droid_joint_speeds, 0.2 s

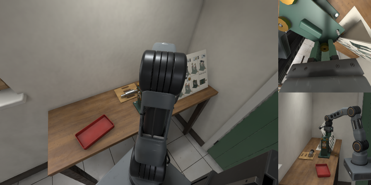R joints 56 13 104 0 63 -85, 296 -352 968, 0 0 -100, 48 -88 0, 23. Torso joints 414. Base. Head -45 46. Camera -3 109 1443, 49 -49 -72, -71 -70 0

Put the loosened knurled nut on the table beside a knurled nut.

[0.00, -0.01, 0.01, 0.01, -0.01, -2.00, 1.00, 0.000, 0.000, 0.000, 0.00, 0.00, 0.00]
